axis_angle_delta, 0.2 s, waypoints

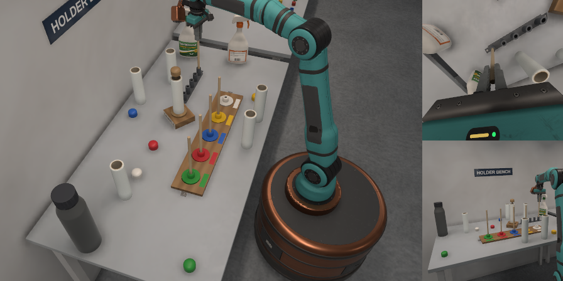R 719 -355 223, -1 0 -100, 35 94 0, 10. Base. Camera 304 1065 1145, 16 -65 -74, -97 -25 1

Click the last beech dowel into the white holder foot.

position: -0.9 0.9 4.5; gripper: 0.0
base: 0.0 0.0 0.0
